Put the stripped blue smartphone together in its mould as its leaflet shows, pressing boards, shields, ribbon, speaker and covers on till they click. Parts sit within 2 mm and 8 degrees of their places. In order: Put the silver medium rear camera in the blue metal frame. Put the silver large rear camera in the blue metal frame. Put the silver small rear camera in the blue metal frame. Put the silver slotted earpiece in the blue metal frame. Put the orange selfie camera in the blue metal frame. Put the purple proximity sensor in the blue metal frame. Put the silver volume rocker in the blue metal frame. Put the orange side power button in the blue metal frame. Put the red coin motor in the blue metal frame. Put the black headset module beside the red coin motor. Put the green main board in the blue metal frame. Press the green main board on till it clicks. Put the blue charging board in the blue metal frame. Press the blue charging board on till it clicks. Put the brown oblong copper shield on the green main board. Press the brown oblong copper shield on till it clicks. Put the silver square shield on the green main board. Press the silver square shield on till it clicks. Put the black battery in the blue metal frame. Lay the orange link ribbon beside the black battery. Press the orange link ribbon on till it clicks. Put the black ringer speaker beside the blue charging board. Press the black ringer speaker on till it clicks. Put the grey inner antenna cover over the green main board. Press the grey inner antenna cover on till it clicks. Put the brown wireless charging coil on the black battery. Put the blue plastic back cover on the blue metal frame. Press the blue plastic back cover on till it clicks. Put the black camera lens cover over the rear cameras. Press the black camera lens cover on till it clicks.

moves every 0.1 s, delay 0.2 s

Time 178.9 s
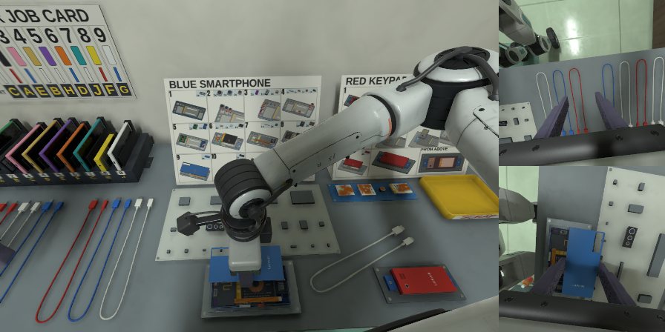C547 R499627291500600501495499600073e564537319 L391595286500600500400500493060e366527214

R501505496
hold
hold
R500500500
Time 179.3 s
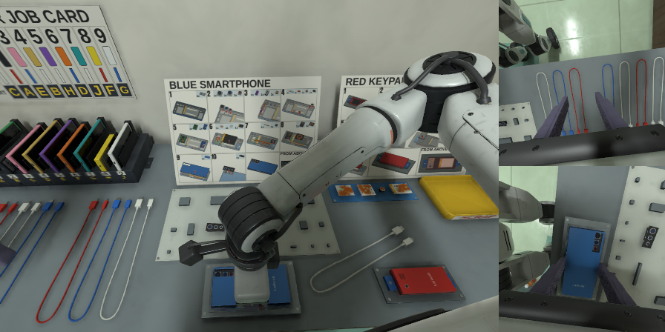C547 R500629286500600501495500600073e563539319 L391595285500600500400500493060e366527214

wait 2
R500501500
R500503500
hold
R500501500500500500504
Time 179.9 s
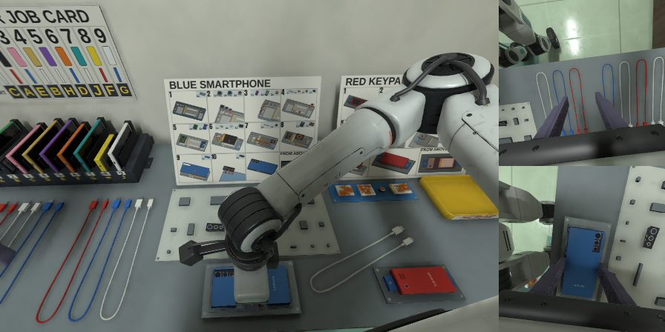C547 R500629286500600500495500600073e563539319 L391595285500600500400500493060e366527214

hold
hold
hold
hold
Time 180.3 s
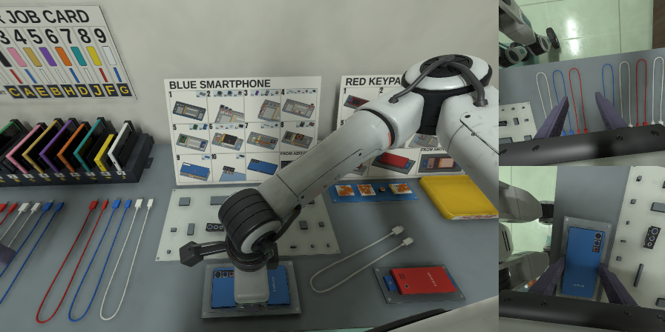C547 R500630286500600500495500600077e563539319 L391595285500600500400500493060e366527214

hold
R500499500
R500498500
R500498500
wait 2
R500500500500500500470
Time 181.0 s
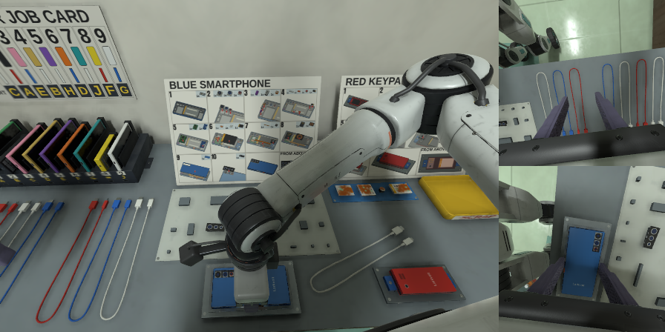C547 R500629286500600500495500600077e563539319 L391595285500600500400500493060e366527214

hold
R501500500
hold
hold
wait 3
